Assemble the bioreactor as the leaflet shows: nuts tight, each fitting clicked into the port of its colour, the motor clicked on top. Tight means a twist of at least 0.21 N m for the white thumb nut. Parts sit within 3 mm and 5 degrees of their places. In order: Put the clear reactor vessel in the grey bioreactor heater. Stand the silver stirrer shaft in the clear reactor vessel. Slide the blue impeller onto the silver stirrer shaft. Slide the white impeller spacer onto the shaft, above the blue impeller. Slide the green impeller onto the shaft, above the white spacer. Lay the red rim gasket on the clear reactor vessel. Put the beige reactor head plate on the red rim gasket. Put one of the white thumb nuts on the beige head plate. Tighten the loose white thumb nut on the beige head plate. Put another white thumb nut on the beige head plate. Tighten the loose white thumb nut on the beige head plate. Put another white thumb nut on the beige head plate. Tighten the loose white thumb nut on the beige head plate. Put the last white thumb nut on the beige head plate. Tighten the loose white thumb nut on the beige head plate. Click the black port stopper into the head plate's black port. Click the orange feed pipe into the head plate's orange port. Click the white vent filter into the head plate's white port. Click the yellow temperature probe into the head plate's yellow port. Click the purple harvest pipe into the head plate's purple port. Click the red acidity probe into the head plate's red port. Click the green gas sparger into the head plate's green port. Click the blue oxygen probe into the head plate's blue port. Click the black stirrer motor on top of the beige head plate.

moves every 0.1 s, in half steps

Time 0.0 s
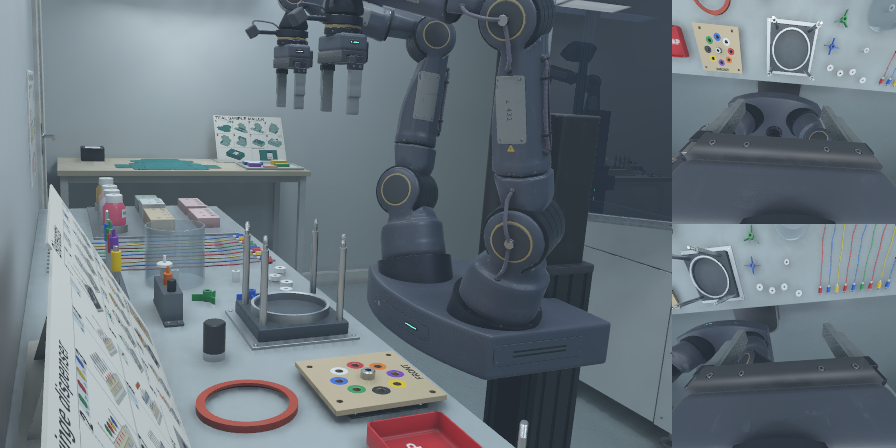C511 R475507618500600500461500592110e551466626 L502506546500600500462500592110e567466507

R502498499 L502498499
R494508494
R481520489
R463540479 L503500501
R446556471
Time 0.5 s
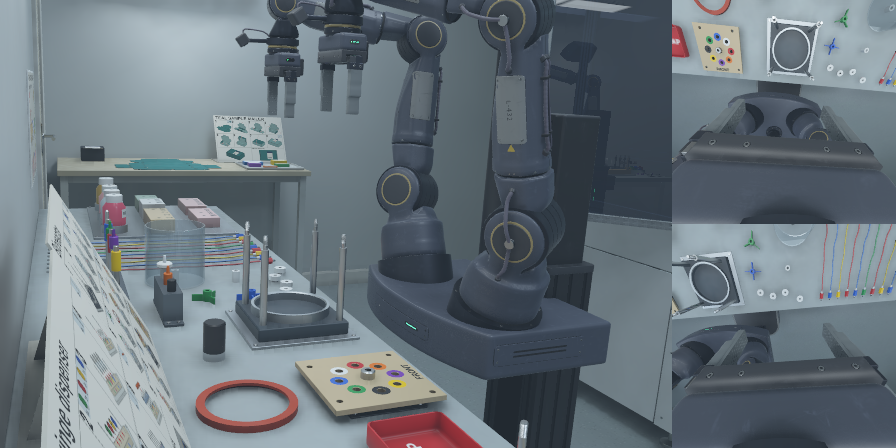C511 R469513615500600500462500592110e546466629 L502506546500600500462500592110e567466507

R435566466
R431570463
R431570463
R431570463
R434568464
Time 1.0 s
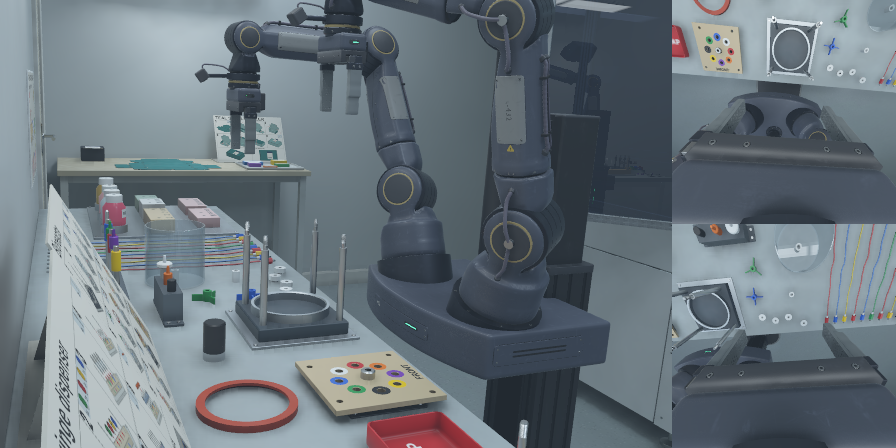C511 R450532605501600500461500592110e521473642 L502506547500600500462500592110e567466507

R435568466
R434572464
R437572464
R438572466e416552495
R439572468
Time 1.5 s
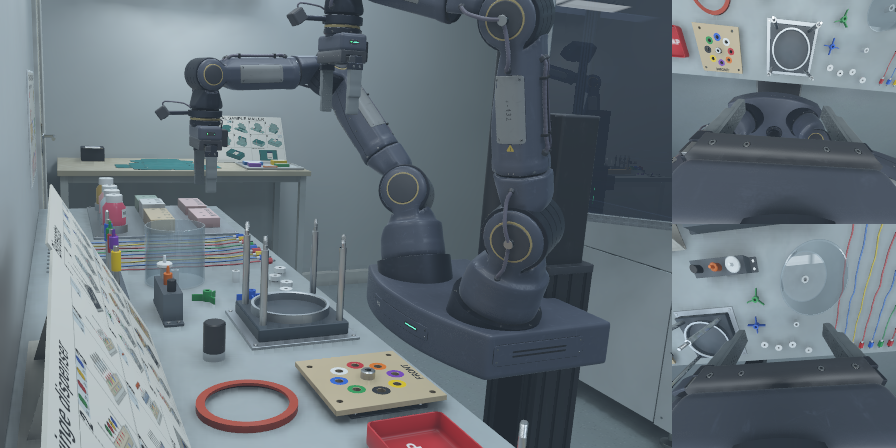C511 R431553596501600500461500592110e496486643 L502506547500600500462500592110e567466507

R443576470
R452570474
R468558483
R486540493
R498522497
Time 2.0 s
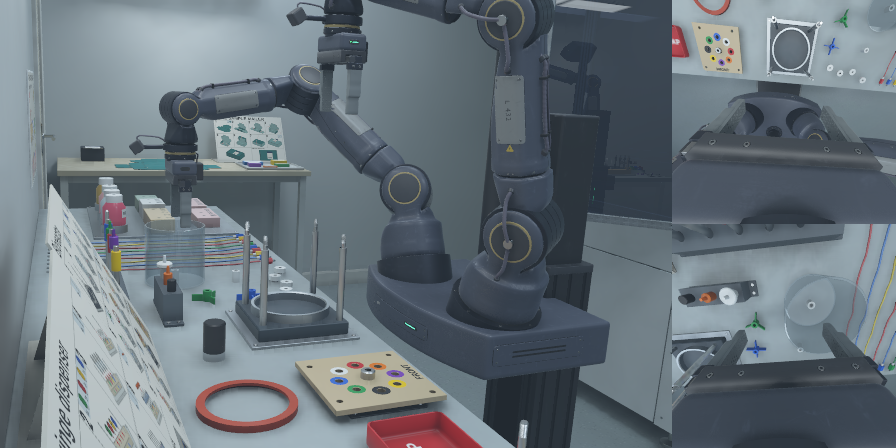C511 R422569591501600500461500592110e482496639 L502506547500600500462500592110e567466507

R502508499
hold
hold
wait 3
R504496500
hold
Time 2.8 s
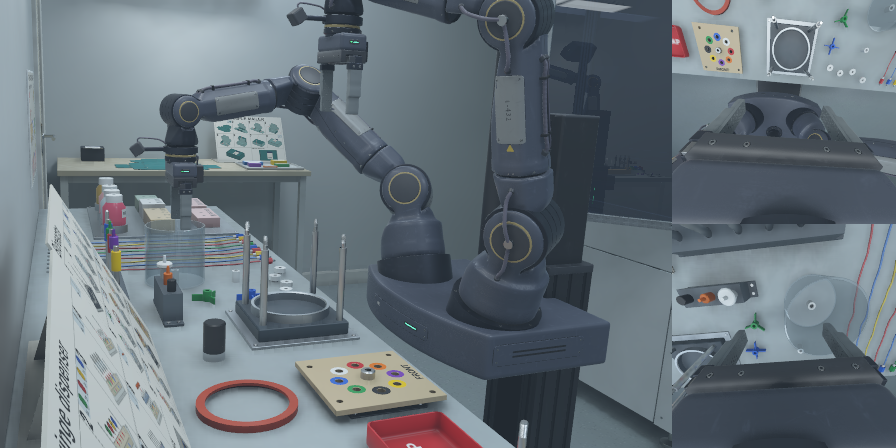C511 R422569591500600500461500592110e482497639 L502506547500600500462500592110e567466507

R503496498
hold
hold
R501510502
R500522504
R501532502e490516506
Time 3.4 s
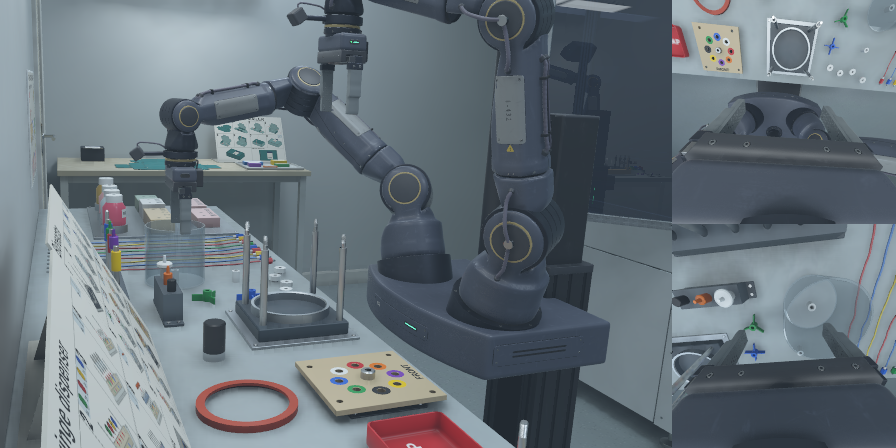C511 R422571591500600500461500592110e482497639 L502506547500600500462500592110e567466507

R503534501e488518508
R503536501
R503536501
R502530499
R502522499
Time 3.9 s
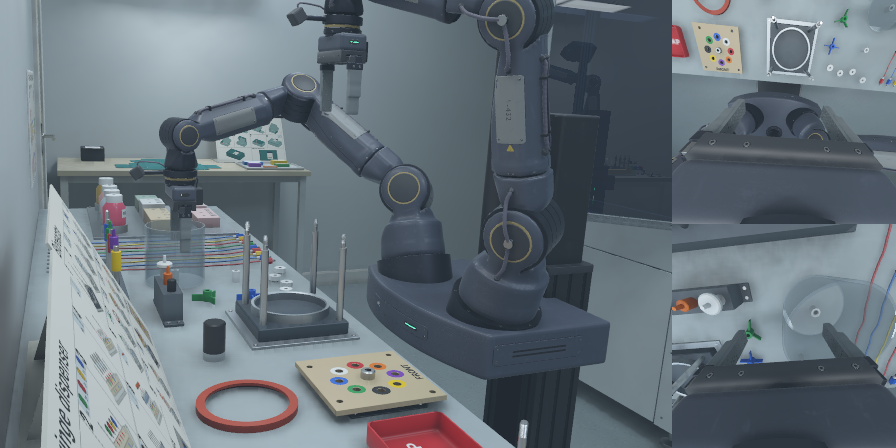C511 R422582592500600500461500592110e479501641 L502506547500600500462500592110e567466507

R503510498
hold
hold
R503498501501498502460
R502498499501498502460
R502498499500500500460
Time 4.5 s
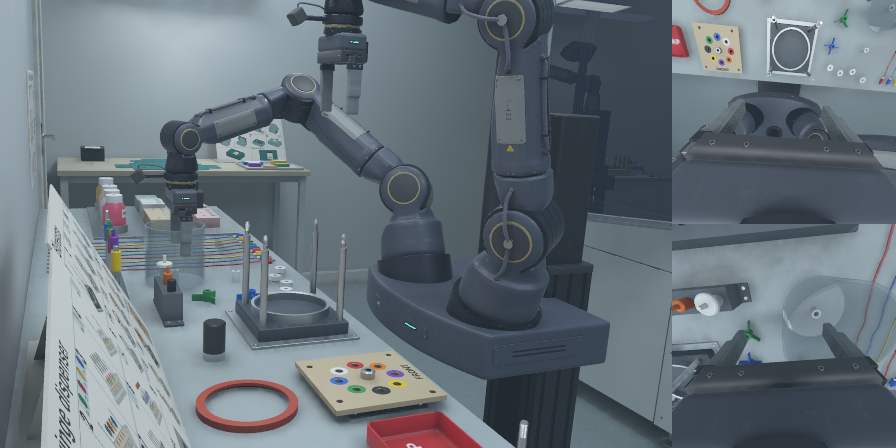C511 R422583592500600500461499592109e479501640 L502506547500600500462500592110e567466507

hold
R503498501500500500460
R503498501500500500460
R502498499500500500460
R503498498500500500460
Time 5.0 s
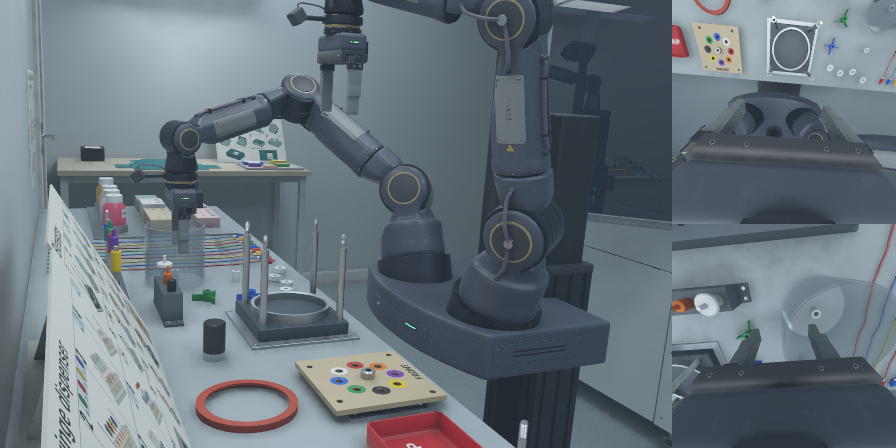C511 R422583592500600500461500592062e479502641 L502506547500600500462500592110e567466507

R503498498500500500460
R502498499500500500460
R502498499500500500467
hold
hold
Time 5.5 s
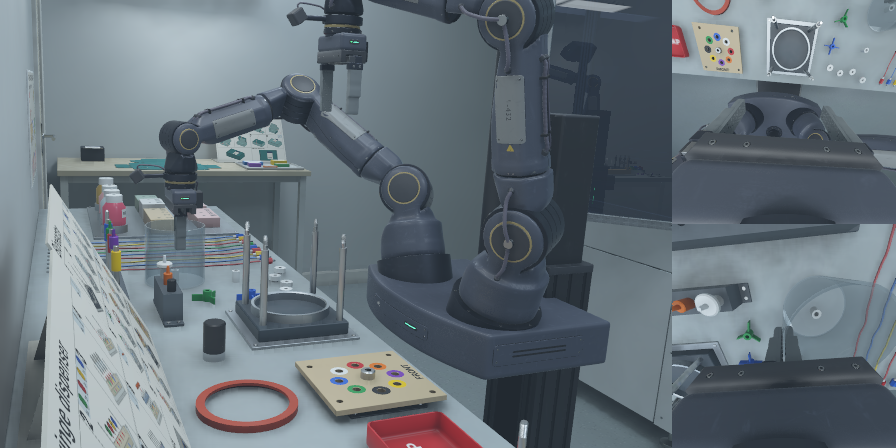C511 R422583591500600500461500592003e479502640 L502506547500600500462500592110e567466507

hold
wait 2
R504480500 L511506481
R507460496 L519514459
R520440483 L530522436
R536426467 L538528419
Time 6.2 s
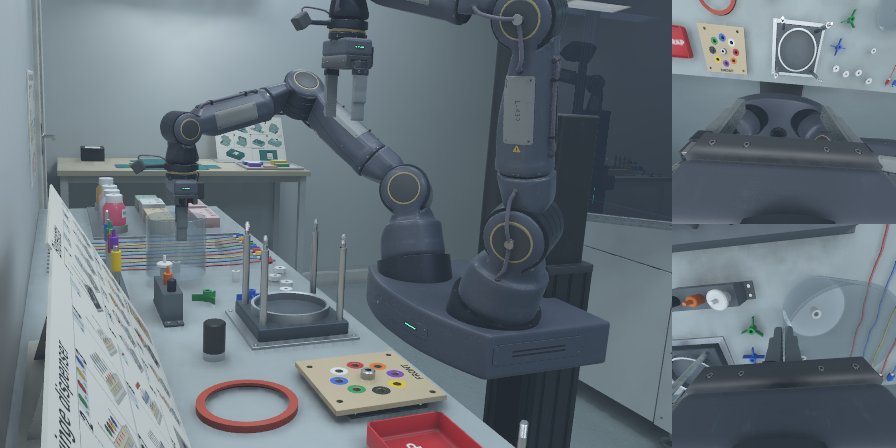C511 R423576590501600500461501592003e481498640 L505509539500600500462500592110e572466502

R552420455e528462489 L542532406
R559422451e527466487 L542532406
R562424448e527466483 L540534408
R564426445e526466481 L540532408
R564428445e524470478 L540532410
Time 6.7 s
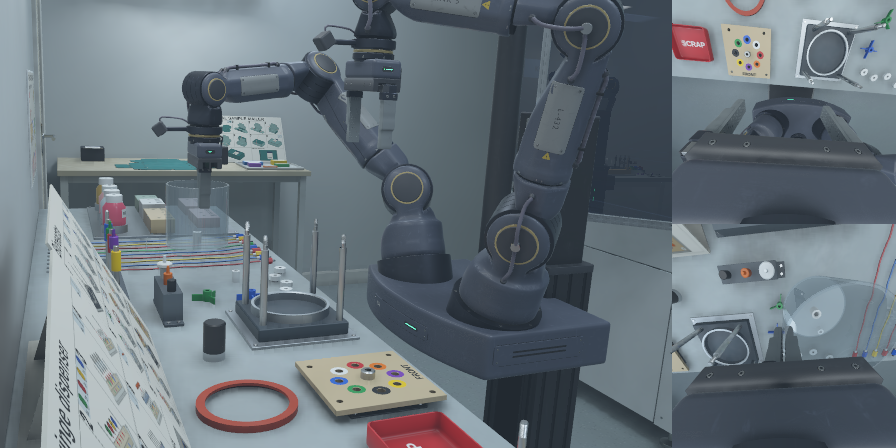C511 R438556577500600500461500592003e489488636 L515518514500600500462500592110e590469492

R563428443e521474477 L540534408
R564430445 L542534409
R563432446 L540532410
R564434445 L540532410
R566436443 L540532408
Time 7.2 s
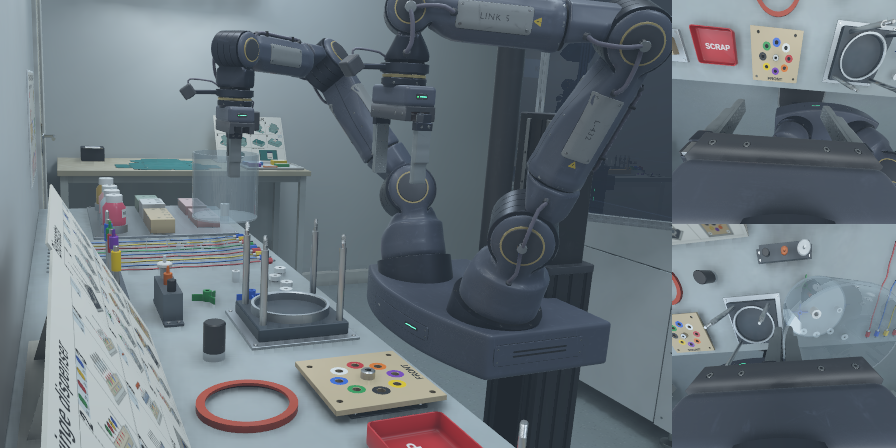C511 R455537562500600500461500592003e494482629 L526528489500600501462499592110e604473489

R563444446 L542532409
R557456452 L539532413
R557476452e496498472 L535530418
R562490448e491500468 L532526427
R571498440e493500459 L523518447
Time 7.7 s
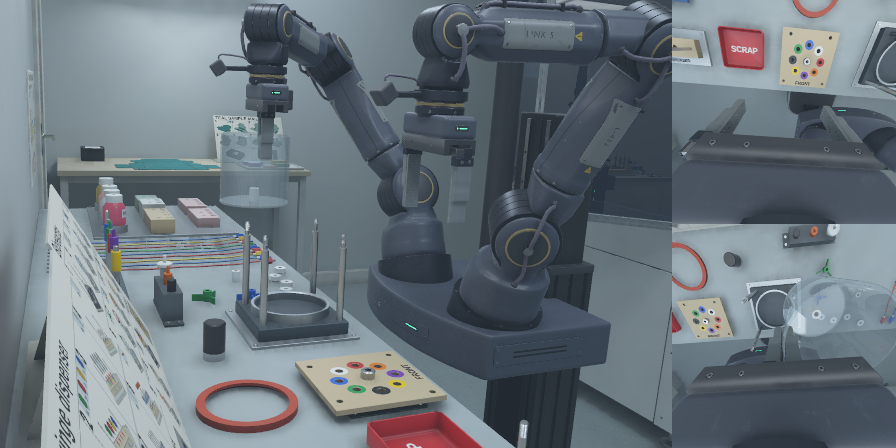C511 R471528547500600500461500592003e495480621 L535536466500600501462499592110e609474490

R580500432e494498449 L516512466
R578506433e494500447 L509504485
R568514442e495502451 L505500497
R547532463e493506467
R524548482e491508482 L499498503500498500500
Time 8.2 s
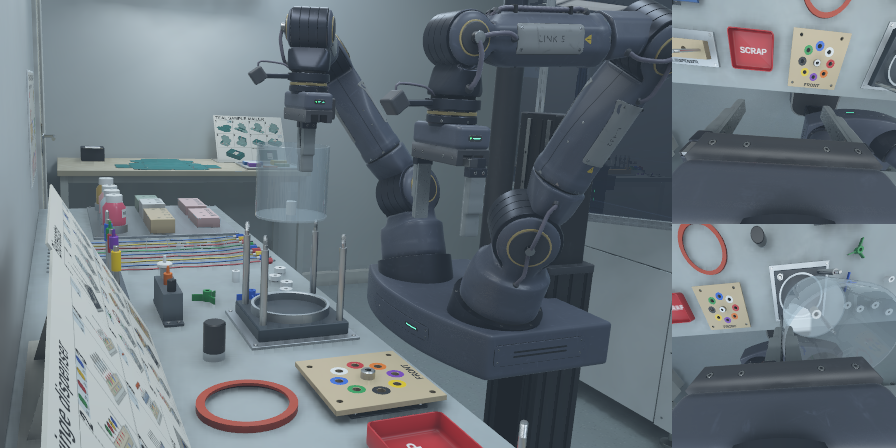C511 R490532531500600500461500592003e493480609 L538538461500600500462500592110e610474491

R509566496e487510494
R504576502e485512498
R502580503e482514495 L502498503
R499580503501500502500e480516491
R499580503e479518490
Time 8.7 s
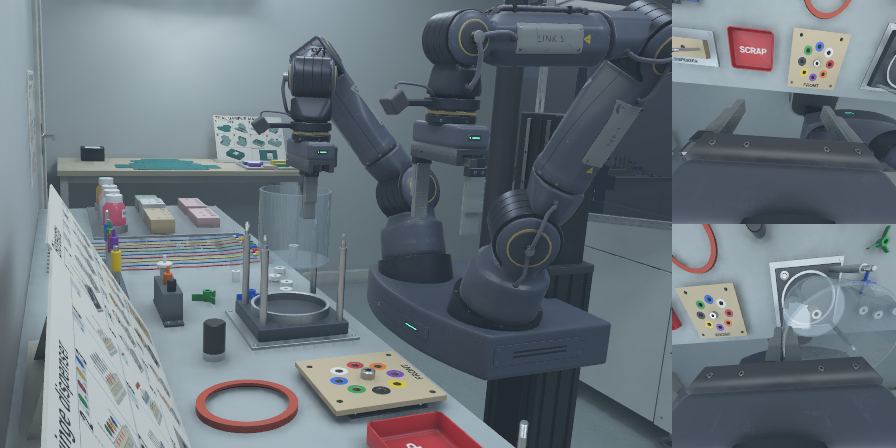C511 R491551530500600500461500592003e489484607 L537538461500600500461500592110e609474491

R502574503
R502554503
R500534504
R500516504
R501504502
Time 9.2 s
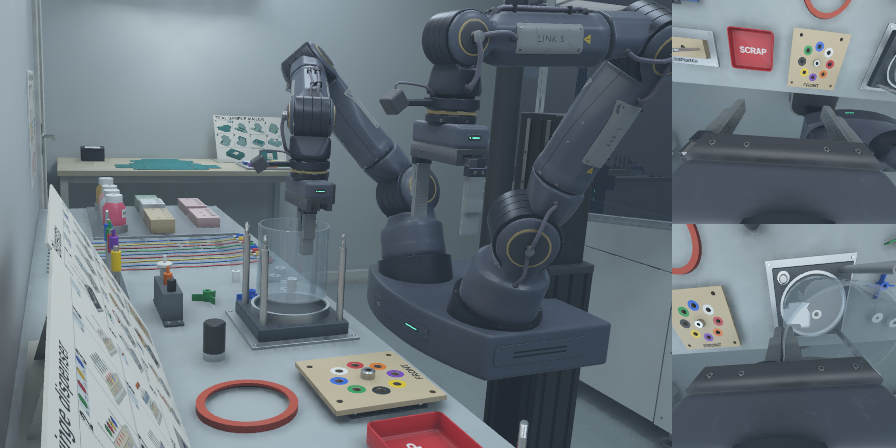C511 R491567530500600500461500592003e485487605 L537538461500600500461500592110e609474491

hold
hold
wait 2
R500498504 L502498503
R499498506 L503498505
hold
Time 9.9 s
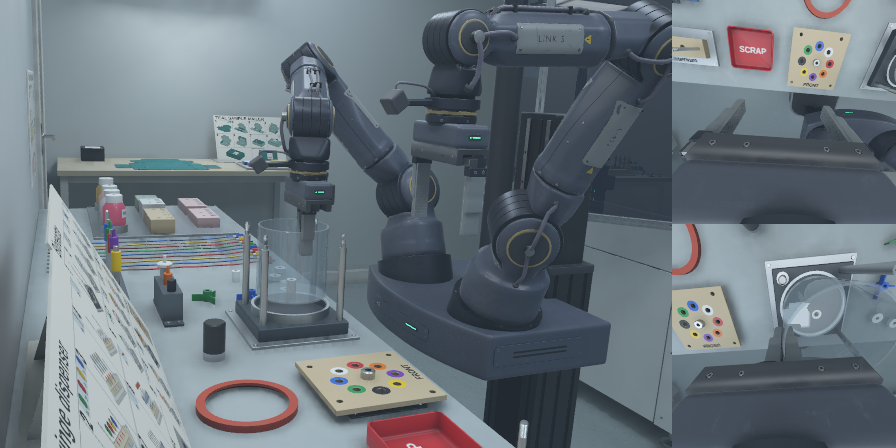C511 R490567530500600500461500592003e485487605 L537538462500600500461500592110e610474491

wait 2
R502500503
R500504504
R499506506
R500508504
R502508503
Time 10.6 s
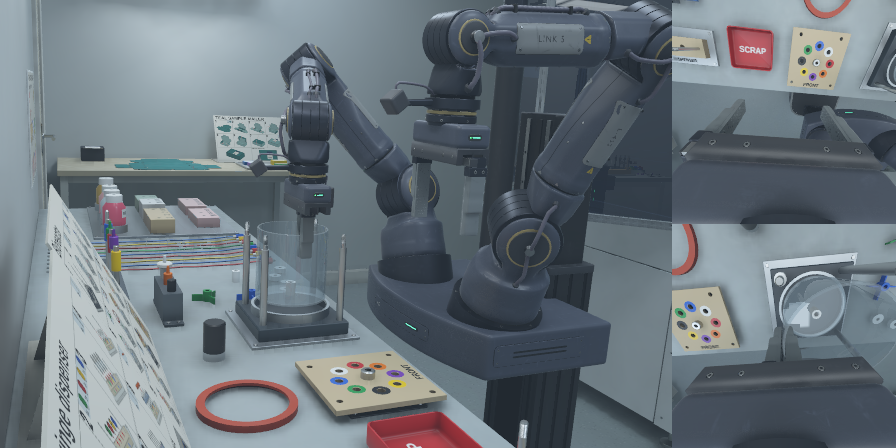C511 R490569531500600500461500592003e485487605 L537538462500600500461500592110e610474491

R501508502
R501508502
R502508503
R502508503
R501508502
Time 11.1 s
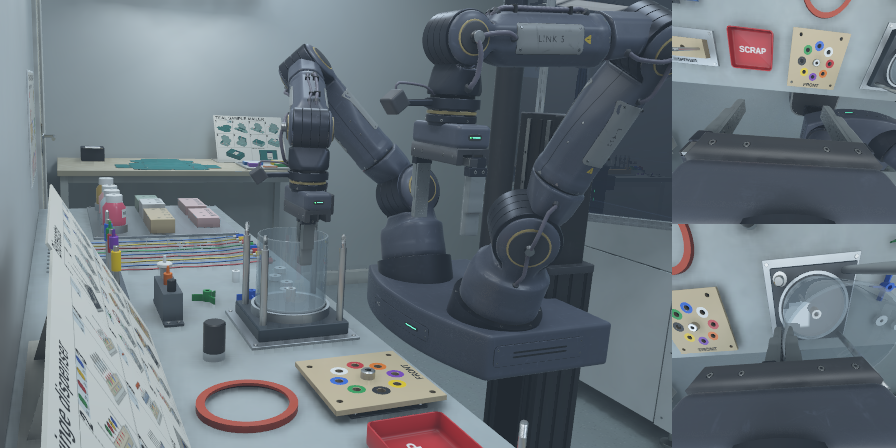C511 R490572531500600500461500592003e484488605 L537538462500600500461500592110e610474491

R501508502
R501508502
R502508503
R502508503
R499508503
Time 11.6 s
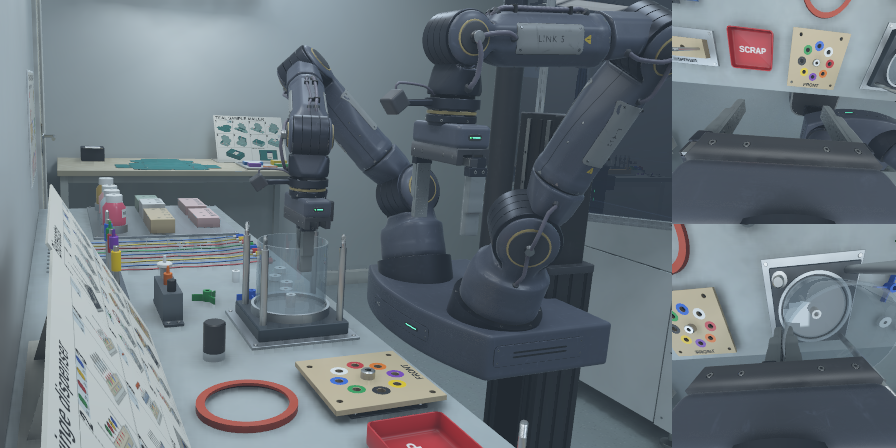C511 R490575531500600500461500592003e483489604 L537538462500600500461500592110e610474491

R501506502
R501504502
R501498502
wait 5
R502498503500500500521
hold
hold
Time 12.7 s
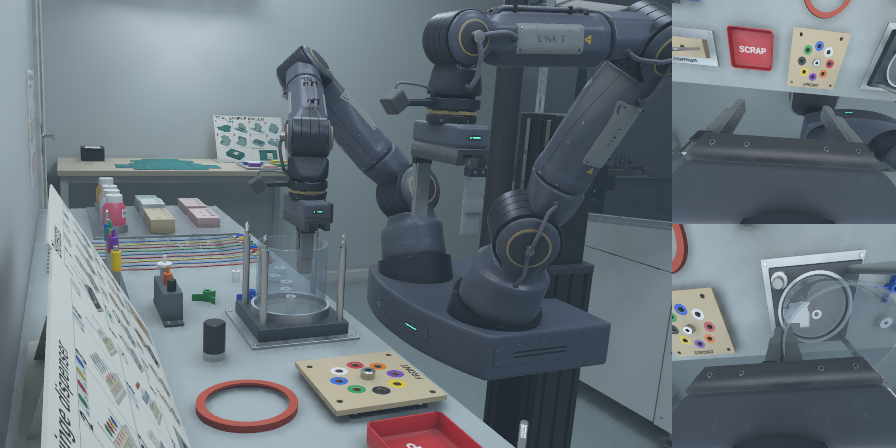C511 R490575531500600500461500592003e483489604 L537538462500600500461500592110e610474491

hold
hold
R501500502
hold
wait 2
R501478502
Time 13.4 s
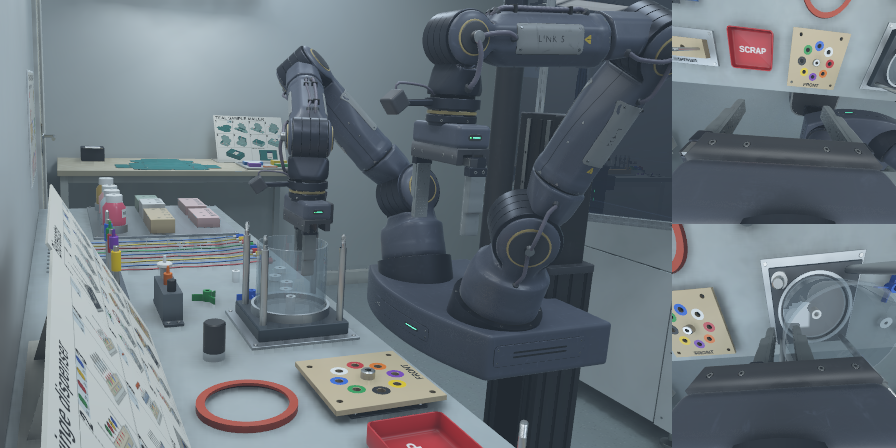C511 R490575531500600500461500592024e483489604 L537538462500600500461500592110e610474491

R501456502
R501440502
R498434504
R479440516499500503500
R455450529499502506500
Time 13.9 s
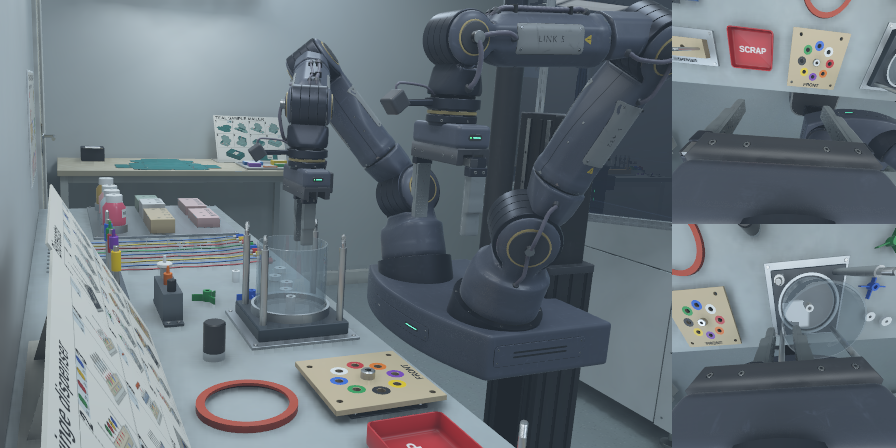C511 R488561532499600500461500592024e488484608 L537538461500600500461500592110e610474491

R431460544497502507500e508494550
R415468552495502508500
R408478557497502509500
R408482557497502509500
R408486557498502508500
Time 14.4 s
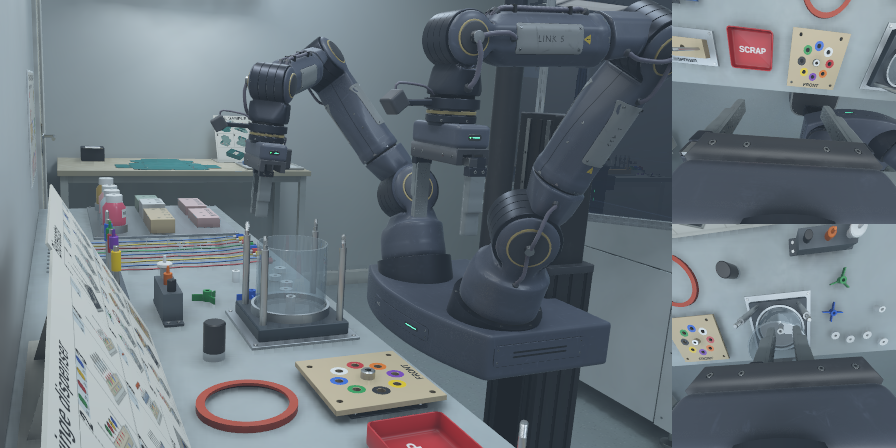C511 R466553545492600496462500593024e491482622 L537538462500600500461500592110e610474491

R406488558497504509500
R405490559497504509500e498508534
R406490560497502509500e493512530
R406490558498502511500e493512523
R408490557498502511500e493512519
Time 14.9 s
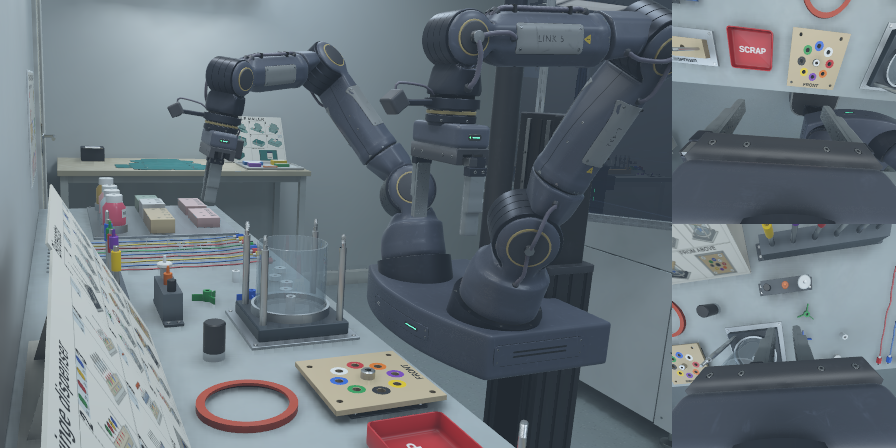C511 R440550560484599494465500594024e491485630 L537538462500600500461500592110e610474491

R406490558497502509500e486516516
R405490559497502509500e483520514
R408498557497504509500e479522511
R408504557498504511500e476526511
R408512557498502511500
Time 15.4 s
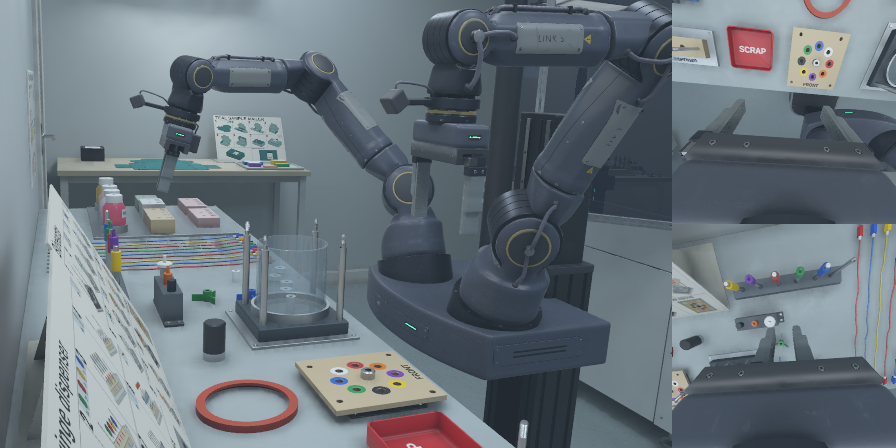C511 R414549576476597491467500594024e486490634 L537538462500600500461500592110e610474491

R407518555498502511500
R409522554497502509500
R410524556497502509500
R415524552498502511500
R423520547498502511500
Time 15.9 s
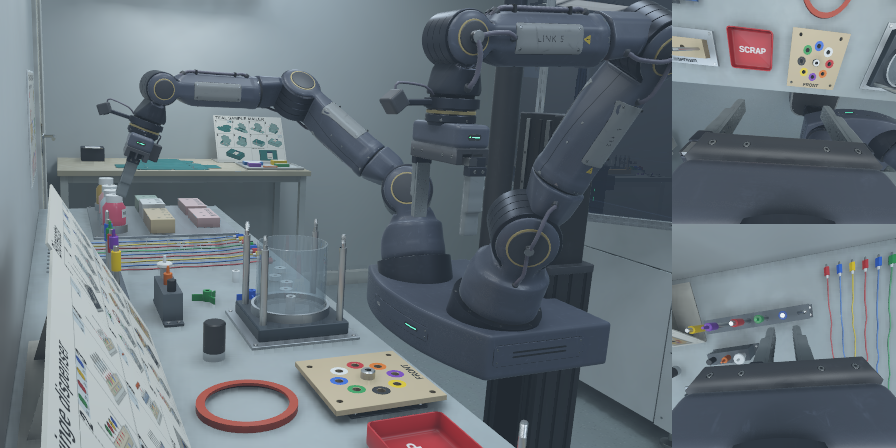C511 R389556590468594489469500595024e477501634 L537538462500600500461500592110e610474491

R443514534
R466508522498502504500
R487502509499502503500
hold
R502498499
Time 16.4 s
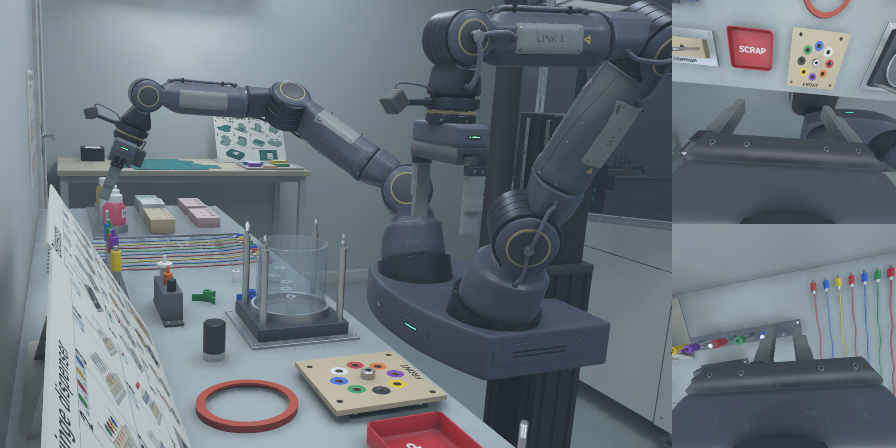C511 R380558596464593489470500595024e473506633 L537538462500600500461500592110e610474491

hold
R503502501
R502514499
R502526499
R502536499e492516510
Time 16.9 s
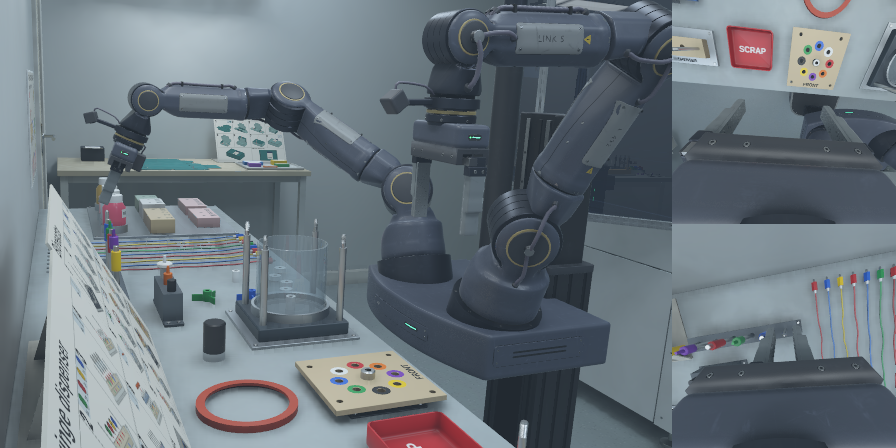C511 R380561595464593489470500595024e473507634 L537538462500600500461500592110e610474491

R502540499
R502542499
R503542501
R503534501
R503526501
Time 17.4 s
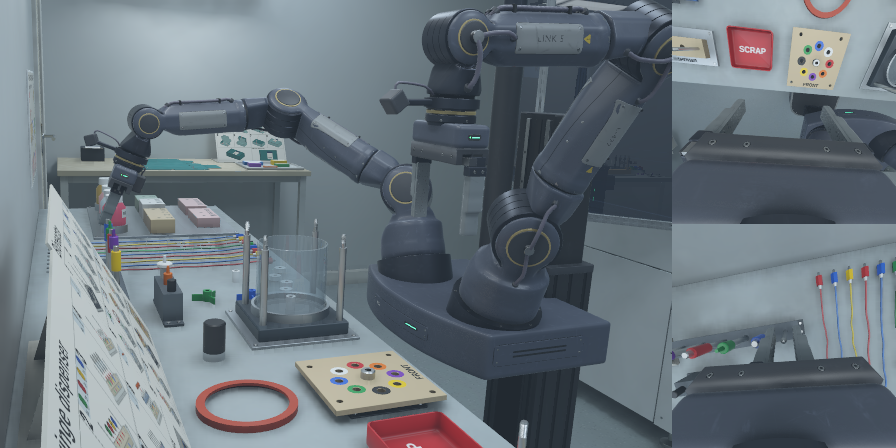C511 R380572595464593489470500595024e471510636 L537538462500600500461500592110e610474491

R503514501
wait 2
R503498501
hold
R503498501500498500476
hold
R500498500500500500500
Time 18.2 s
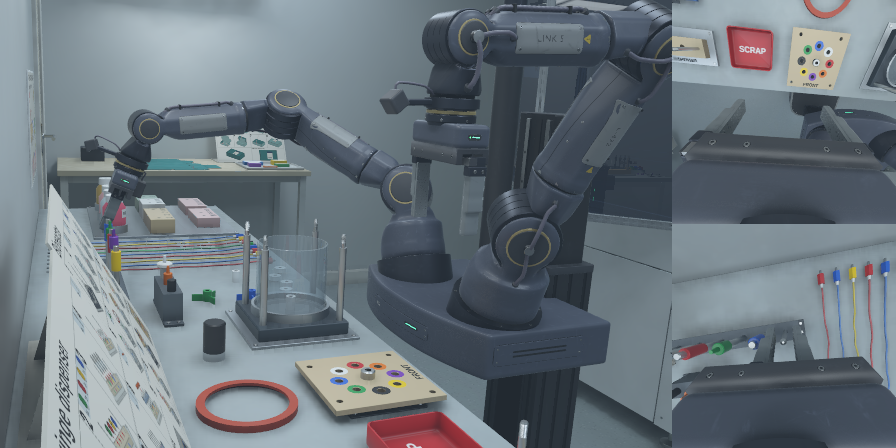C511 R380575595464593488469500595024e471511636 L537538462500600500461500592110e610474491

hold
hold
hold
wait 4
R504500500
hold
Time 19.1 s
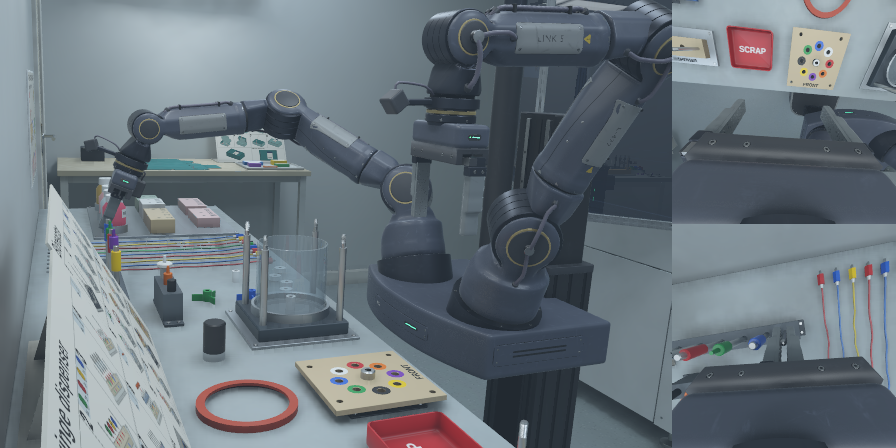C511 R380574595464593489469500595007e471511636 L537538462500600500461500592110e610474491

hold
hold
R502482499
R502462499
R503446501
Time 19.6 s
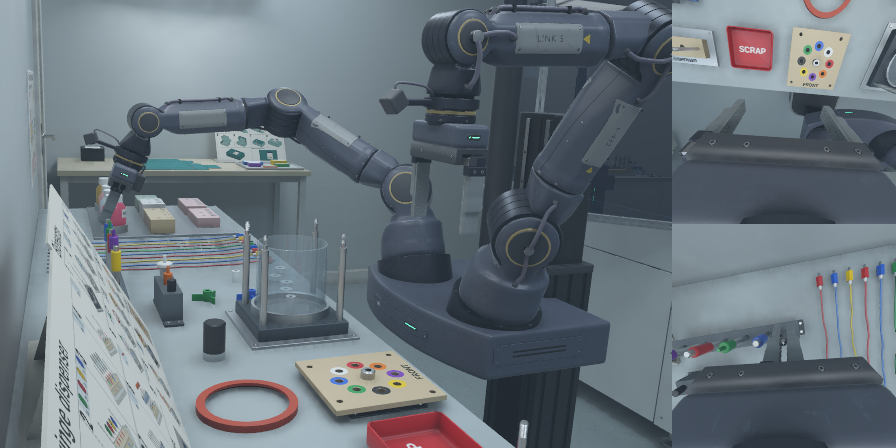C511 R380571595465593489469500595007e471510635 L537538462500600500461500592110e610474491

R504440500
R515434493
R532434484500502500500e519470500
R557432473
R576434466500504500500
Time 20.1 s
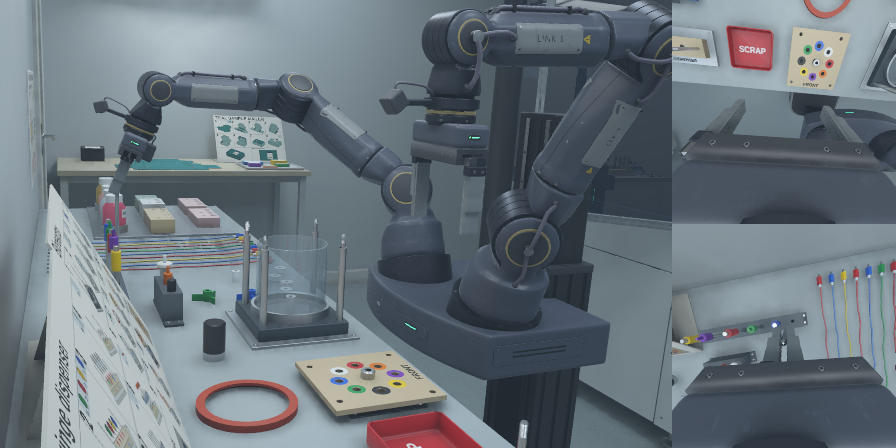C511 R388553591464593489470500596007e477501635 L537538462500600500461500592110e610474491

R584438460500504500500
R589444457499504498500
R589450457499504498500
R589452457500504500500
R592452458500504500500
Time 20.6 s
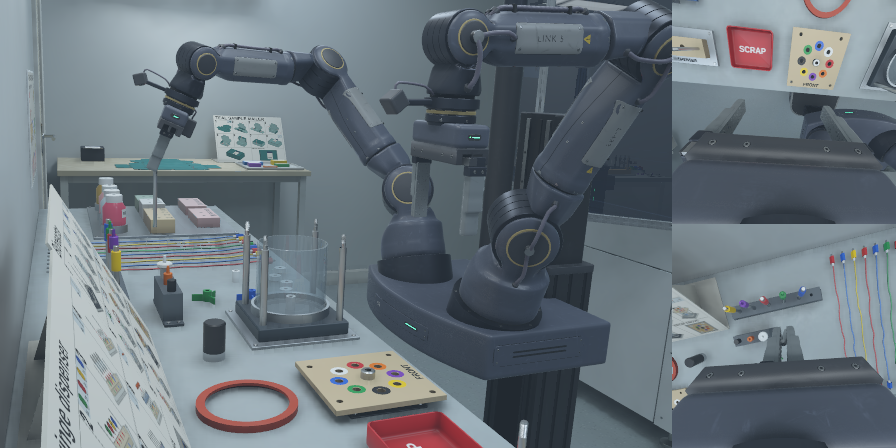C511 R412539579463592491475500597007e492486636 L537538462500600500461500592110e610474491

R592454458499504498500
R591454456499504498500e541472497
R589456457502506499500
R592458458
R593460457500504500500
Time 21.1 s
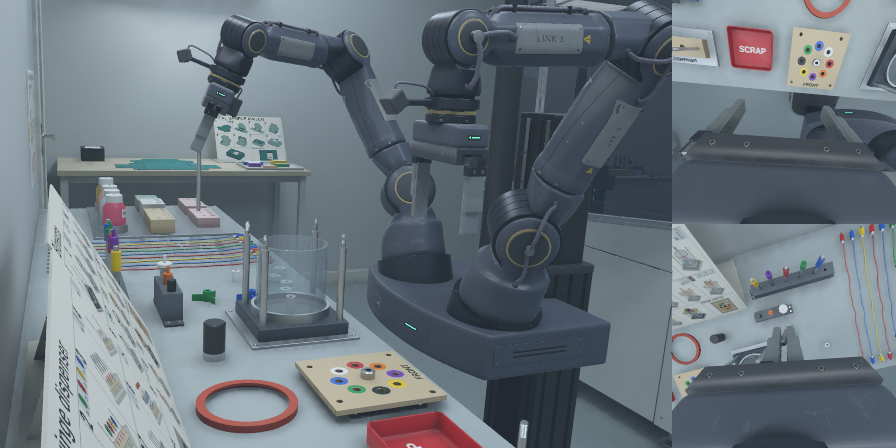C511 R437527567463593493479499598007e504477634 L537538462500600500461500592110e610474491

R590470459499504498500
R582482462499504498500
R587492458500504500500
R595500456500504500500
R598506453500504500500
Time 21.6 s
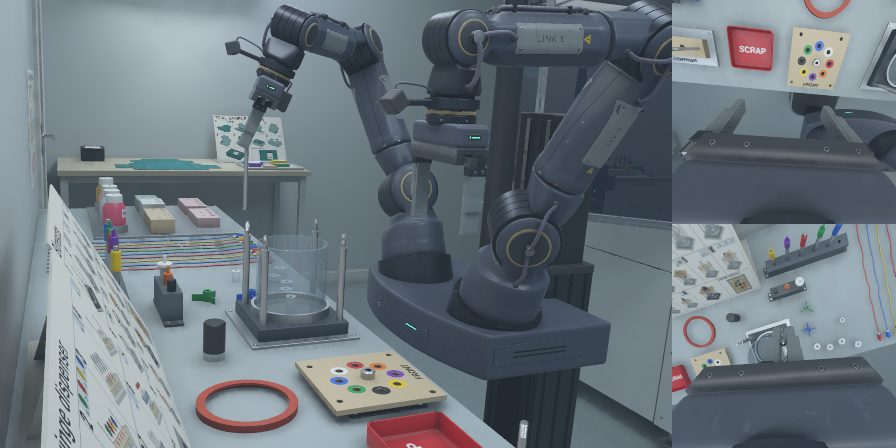C511 R461524555463593494483500599007e512473632 L537538462500600500461500592110e610474491

R597510455499504498500
R593518457499504498500e490500480
R587530461500504500500e482502476
R559546474
R534560486
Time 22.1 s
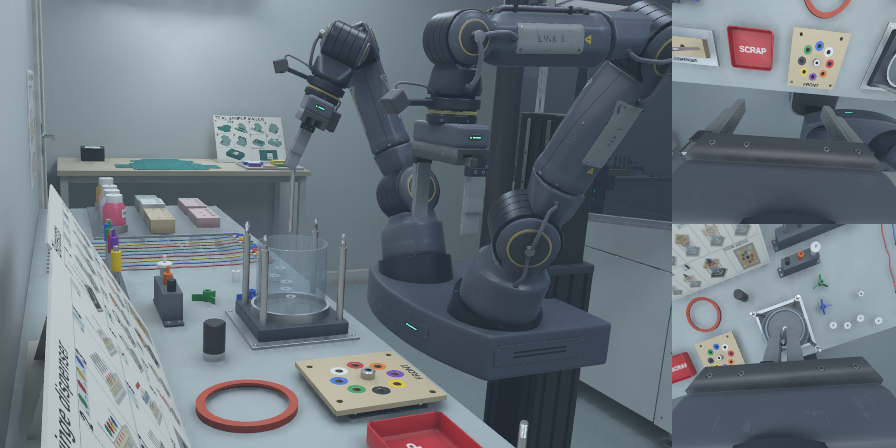C511 R482533545462593495486499599007e509473626 L537538462500600500461500592110e610474491

R511572495499500498500
R503582501
R501582502
R504576502
R502558503
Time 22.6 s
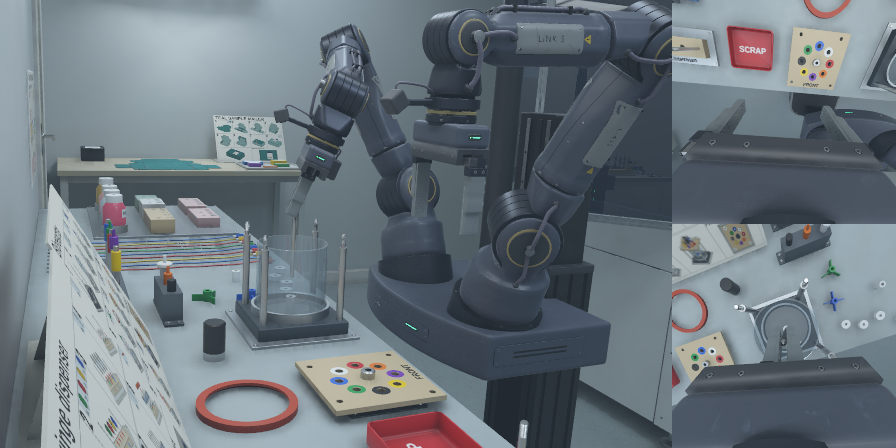C511 R482554545463593495486500599007e504475622 L537538462500600500461500592110e610474491

R501538502e479510490
R501518502
hold
hold
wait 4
R502498503
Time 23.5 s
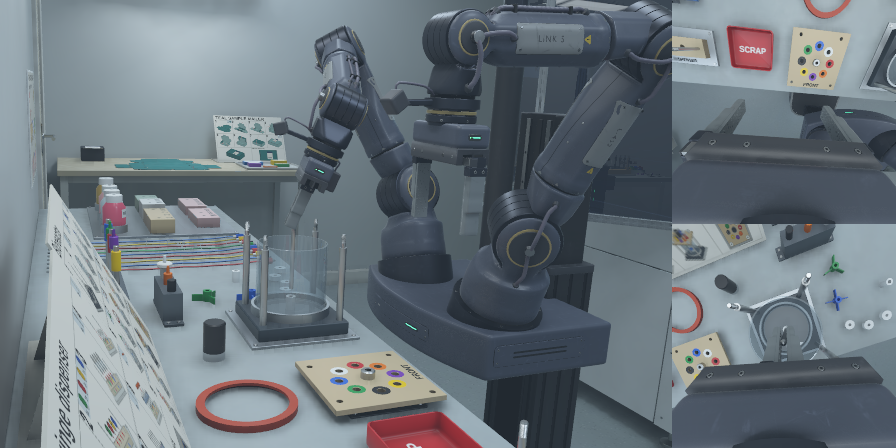C511 R482558545463593495486500599007e501476621 L537538462500600500461500592110e610474491

hold
hold
hold
R501500502
R501504502
R501508502
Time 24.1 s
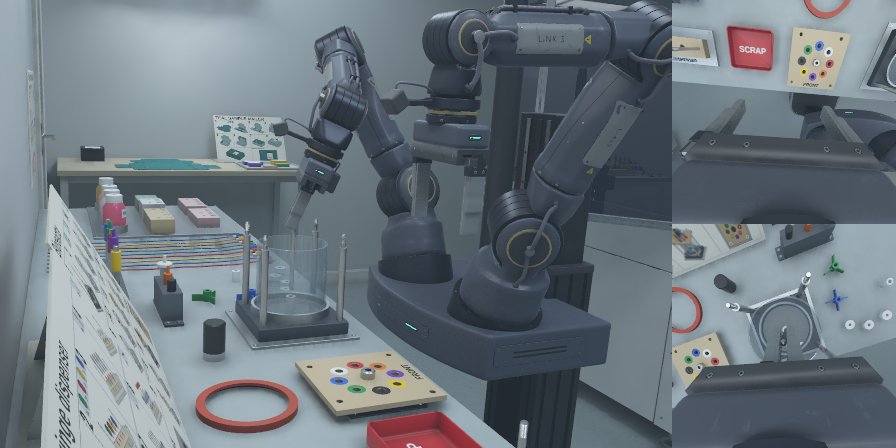C511 R482559545463593495486500599007e501476621 L537538462500600500461500592110e610474491

R501510502
R502510503
R502510503
R501510502
R503510501
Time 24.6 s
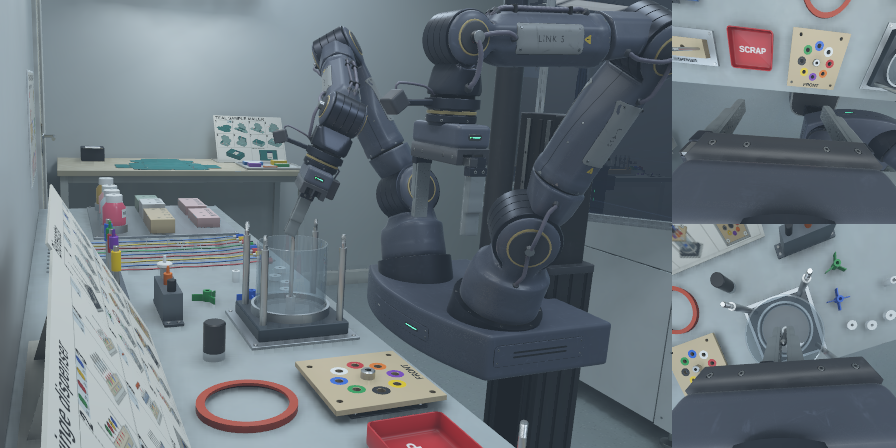C511 R482562545463593495486500599007e500476620 L537538462500600500461500592110e610474491

R503508501
R501508502
R501510502
R502510503
R502510503
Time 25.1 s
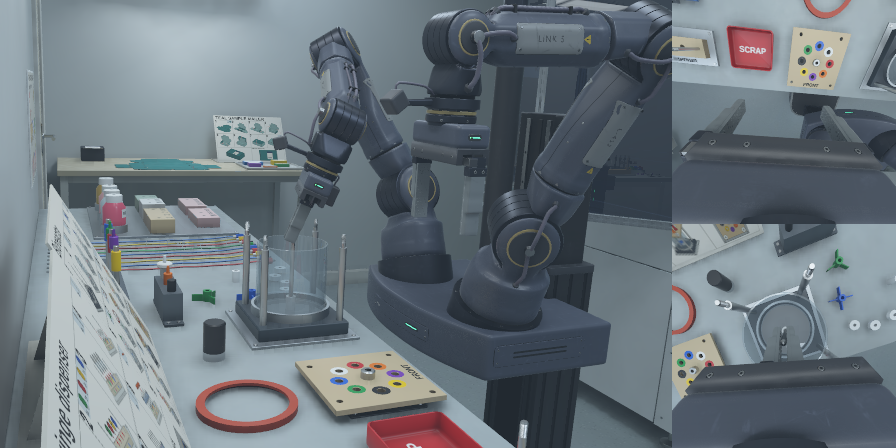C511 R482565545463593495486500599007e499477619 L537538462500600500461500592110e610474491

R501510502
R501508502
R503508501
R503508501
R501508502
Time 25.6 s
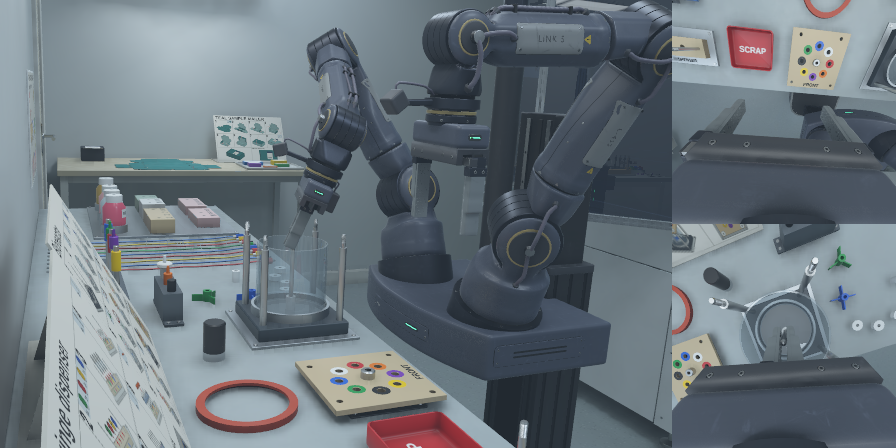C511 R482567545463593495486500599007e497478617 L537538462500600500461500592110e610474491

R502506503
hold
R501498502
hold
hold
